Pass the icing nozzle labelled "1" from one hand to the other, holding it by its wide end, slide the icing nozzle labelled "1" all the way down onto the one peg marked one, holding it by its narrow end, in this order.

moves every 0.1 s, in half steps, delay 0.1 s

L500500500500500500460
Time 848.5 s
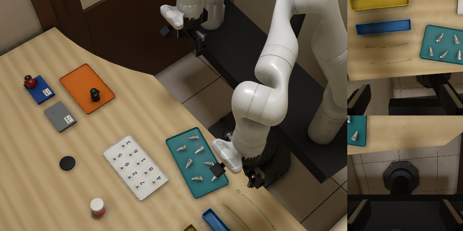C558 R503741466500600500445500584086e518647542 L533742360500600500445500583085e567657431

L494506506500500500460
L489514514500498500460
L477528531500494500500
L466542545500492500500
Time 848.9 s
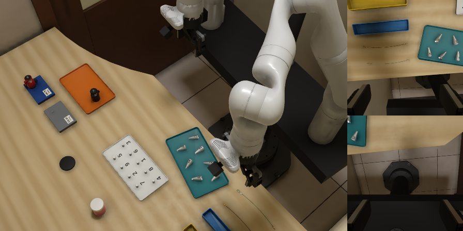C558 R503741466500600500445500584085e518647542 L531744362500600500444500583084e567658431

L459554555500492500460
L456558558500490500466
L454560559500488500500
L454562559499486501500
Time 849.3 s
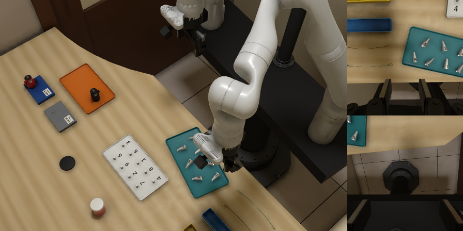C558 R503741466500600500445500584085e518647542 L522756374500600500438500578032e562661439

L457564556499486501500
L459566555500486500500
L459570555500484500500
L460572553500482500500e454554551
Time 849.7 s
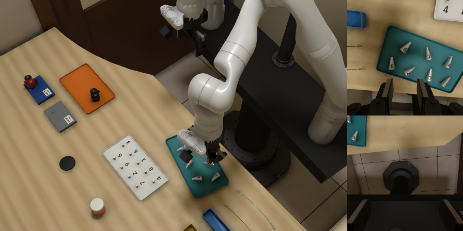C558 R503741466500600500445500584085e518647542 L512771386501600500429500571032e555668448

L466574545501480501500e450564552
L471576537500478503500e456562544
L480564523499482501500e467550529
L490546513e480530514
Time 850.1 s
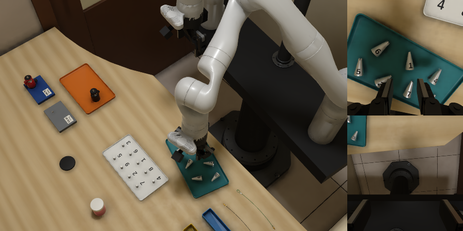C558 R503741466500600500445500584085e518647542 L505787395501600500419501559032e545681458

L497522503e491512503
L500508500501500501500
hold
hold
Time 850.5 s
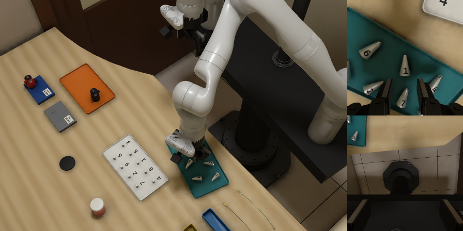C558 R503741466500600500445500584085e518647542 L504792396500600500418500557032e542685460

L500502500
L500514500
L500528500
L501536499
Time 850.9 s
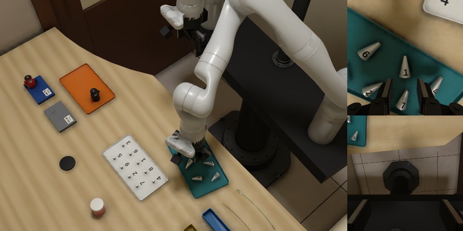C558 R503741466500600500445500584085e518647542 L504794396500600500418500558032e542686460

L500534500
L500520500
L500506500
hold
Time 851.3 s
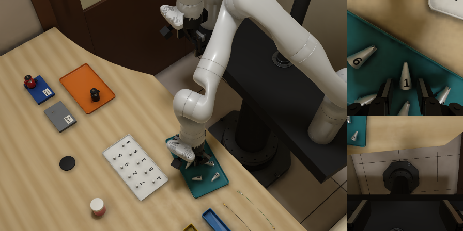C558 R503741466500600500445500584085e518647542 L504799396500600500418500557032e539689460

hold
L500500500500500500468
hold
hold
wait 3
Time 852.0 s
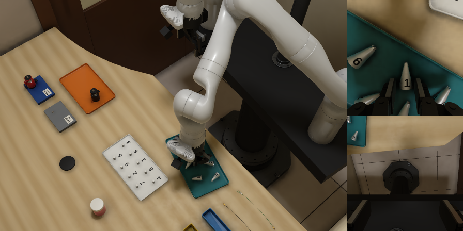C558 R503741466500600500445500584085e518647542 L504799396500600500418500557019e539689459

hold
hold
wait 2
R497502497499500499460 L499488501500502503500
R492502494496498499460 L500478503499504504500
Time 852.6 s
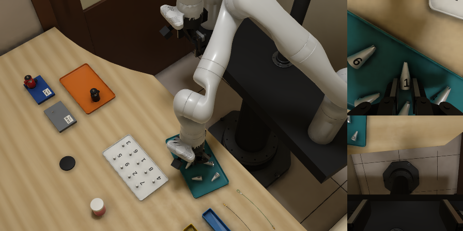C558 R503741466500600500445500584085e518647542 L504799396500600500418500557016e539689459

R482504493493496499460 L499472504497512511500
R475506491490496496500 L497474506496520518500
R468508487487494496460 L496470504494524523500
R461508483486494494460 L496472510493528524500
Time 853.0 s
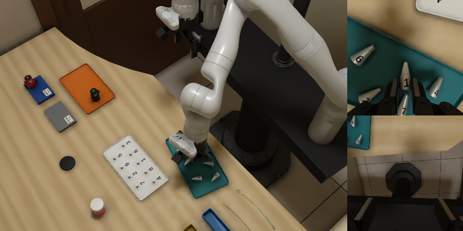C558 R500742464502600495443505582069e517647543 L504794397491600499424494565016e545682461

R458506483484494493500 L493472513494528525500
R456508484484494493500 L491472514494526525500
R456506484483494494500 L490472515494526523500e551454489
R458506483484494496500 L489474517494526523500e554452475
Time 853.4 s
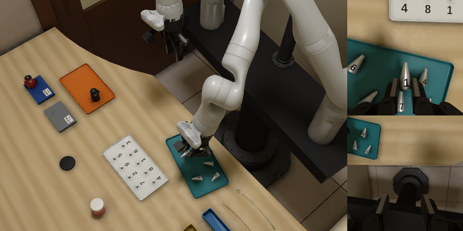C558 R491744460507599485440517578038e513647544 L502788399473596498441485580016e557669459

R460504486486494494500 L487476518494524523500
R465504484487494493500 L490478515496522521500
R465504487487494496500 L487480518497520520500
R470506487489494497500 L486480517496518518500
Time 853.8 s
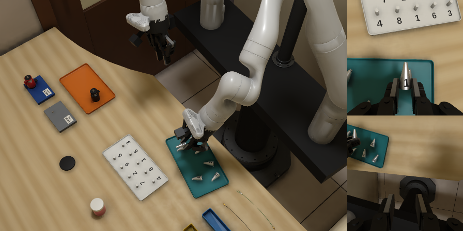C558 R482745457513596475437527573029e508648543 L499783403457590500460481590016e568660453

R472506489490496496500 L487482521496520518500
R470506487489496494500 L486482520496520518500
R473506487489496494500e458510511 L484484518496518518500
R473506487490496496500e442514524 L484484524497518517500
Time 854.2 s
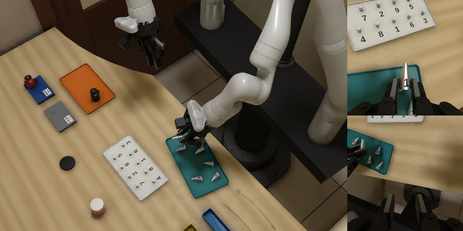C558 R476746454517593468435535568029e503649543 L496779407445583504477480595016e573656448

R473506487489496497500e433518529 L484484524497520517500e494504503
R475504486487494496500e432520531 L480482525497522520500e483512514
R475508486486494494500e426526531 L476482530496524521500e479512510
R475510486486494494500e422532532 L474484534494524523500
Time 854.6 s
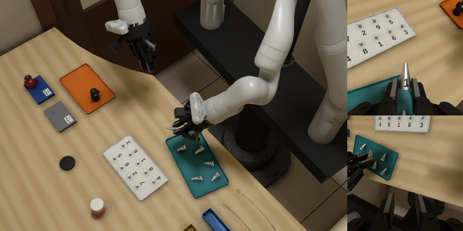C558 R470747451521590461434543562029e489653548 L492775412436576511495481598016e572657448

R477510483486494494500e422538532 L473482538496524524500
R482512482484494493500e423542531 L470482541496526524500
R485516482484494493500e425546529 L466480542496528524500
R490516482484494493500e426552528 L464482546496528524500
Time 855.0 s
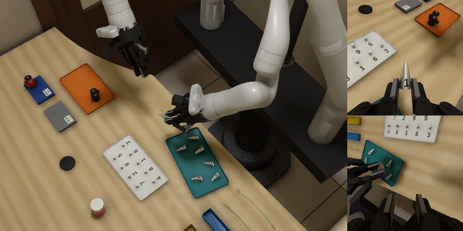C558 R465750447527584453433552554029e472661554 L486771420426564521516486598016e568659449

R494516480484494493500e432552525 L464484546496526524500
R499516484486494494500e445546521 L464484546496526524500
R501514487490494496500e457540517 L467486544497522523500
R503510492492496497500e472528511 L477490531498516516500
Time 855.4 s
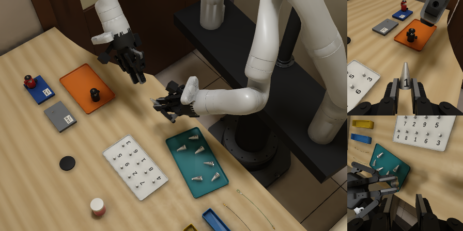C558 R464753443534577446434560544029e458672559 L478767431422552534537495593016e560664449

R503504494e484516507 L487496518499510510500
L493498507
hold
R500502500
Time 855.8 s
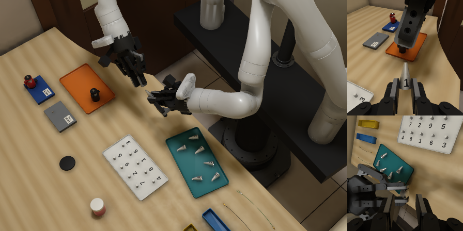C558 R464754441536574444434563541029e454676561 L474766435421546540545500589016e556668449

hold
hold
R509510497497500500500e490510507
R517520494497502500500e480520511
R520526494497502500500e479524507
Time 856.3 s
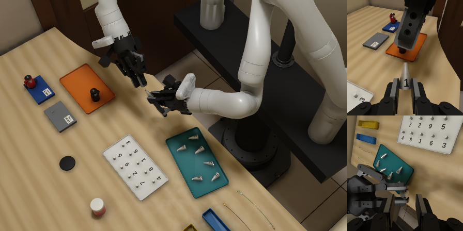C558 R465755441536574443434563540029e453677561 L474766435421546540545500589016e556668449

R517522492e482522504
R510514496e487514501
hold
R501500501
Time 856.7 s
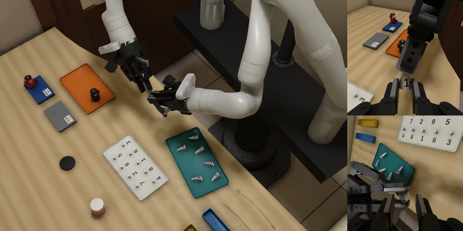C558 R468760440535573442434564540029e449681562 L474766435421546540545500589016e556667449

hold
R500500500500500500471
hold
hold
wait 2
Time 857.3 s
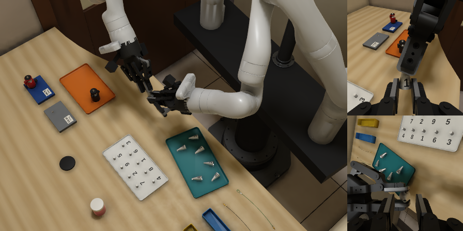C558 R469760440535573442434564540029e449681562 L474766435421546540545500589016e556667449

hold
hold
hold
hold
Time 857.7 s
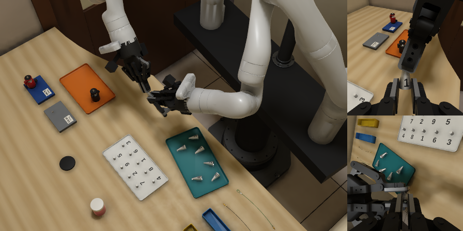C558 R469760440535573442434564540006e449681562 L474766435421546540545500589016e556667449

hold
L500500500500500500522
hold
hold
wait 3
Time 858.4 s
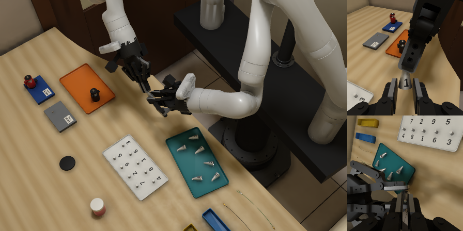C558 R468760440535573442434564540006e449681562 L474766435421546540545500589027e556667449

hold
hold
R497502500501500501500 L506496497
R489502500503500506500 L516492490
R482508490507500513500e502498479 L534486478
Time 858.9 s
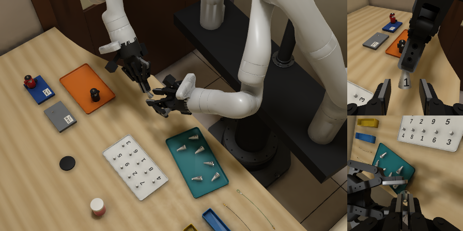C558 R468760440535573442434563540006e449681562 L475766435421546540545500589038e556667448

R473518470513500521500e506500449 L554484464
R475528443517500528500e518494412 L564484454
R478534421517500531500 L567494451
R484540407517500531500 L558498457
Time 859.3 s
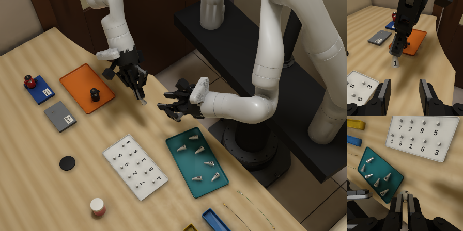C558 R463764434524582448426550544006e450681552 L485762428421546539545500589038e561663442

R488542402515502530500 L541500468
R492546404515502530500 L523500483
R496552405515502530500
R502556414515500530500
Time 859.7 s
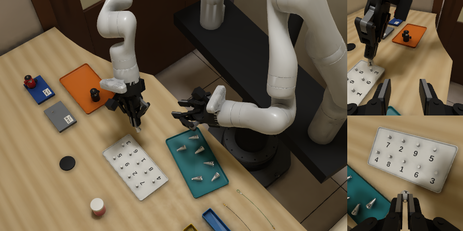C558 R460773413506591459417528549006e460684523 L495762421421546540545500589038e562661435

R505560425515500533500
R505552445511500528500
R504538470507500518500
R497522489504502510500 L500500500
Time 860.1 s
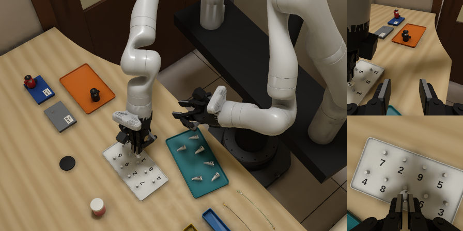C558 R461785397487594469414505550006e473692499 L495762421421546540545500589038e561661435

hold
hold
R500498500
hold
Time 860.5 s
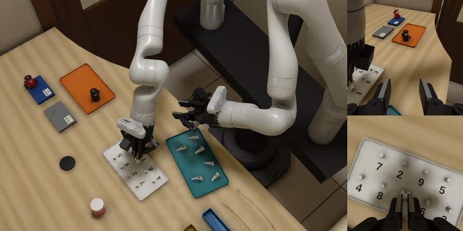C558 R461788396482594471414500551006e476693495 L495762421421546540545500589038e561661434

R500504500
R500510500
R500518500
R500522500
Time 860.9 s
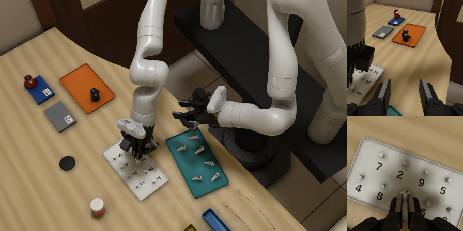C558 R461790396483594471414500551006e476694495 L495762421421546540545500589038e561661434

R500522500
R500518500
R500512500
hold
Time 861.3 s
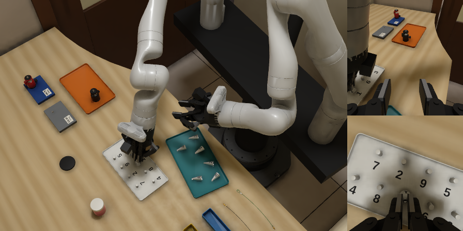C558 R461794396483594471414500551006e475695494 L495762421421546540545500589038e561661434

R500502500
hold
hold
R500500500500500500526
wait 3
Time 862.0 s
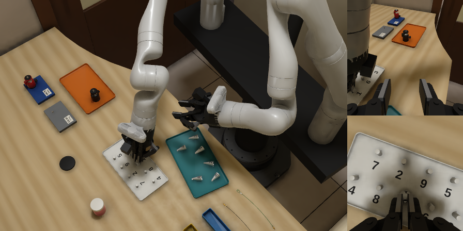C558 R461794396483594471414500551007e475696494 L495762421421546540545500589038e561661434

hold
hold
R500488500
R501466501
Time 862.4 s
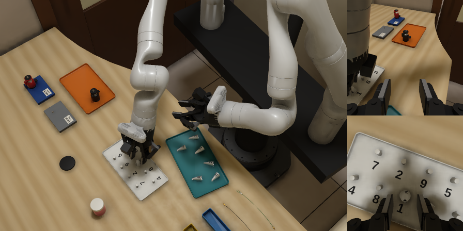C558 R461794396483594471414500551032e475696494 L495762421421546540545500589038e561661434

R503434503
R504410507
R506410511
R507430513
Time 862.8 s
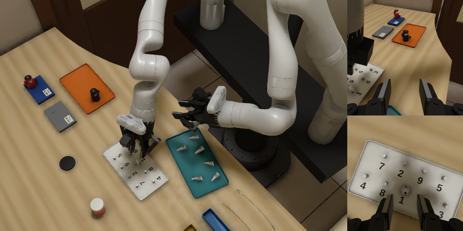C558 R462782397482594470414500551032e477690497 L495762421421546540545500589038e561661434

R507462510
R503484506
hold
hold
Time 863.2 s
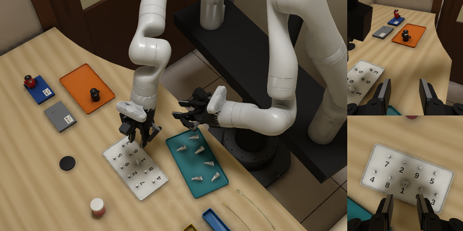C558 R463771399483594470414500551032e479685500 L495762421421546540545500589038e561661434

hold
hold
hold
hold
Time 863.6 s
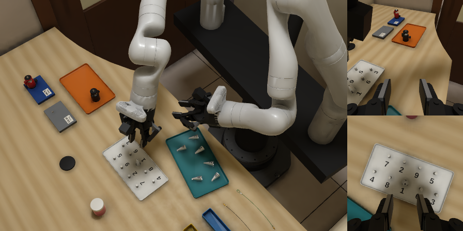C558 R463771399483594471414500551032e479685500 L495762421421546540545500589038e561661434

hold
hold
hold
hold
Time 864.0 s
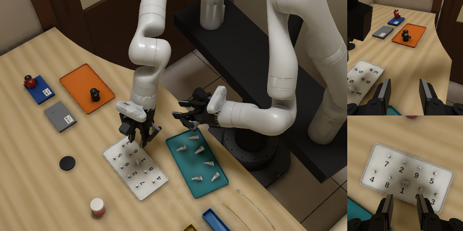C558 R463771399483594471414500551032e479685500 L495762421421546540545500589038e561661434

done
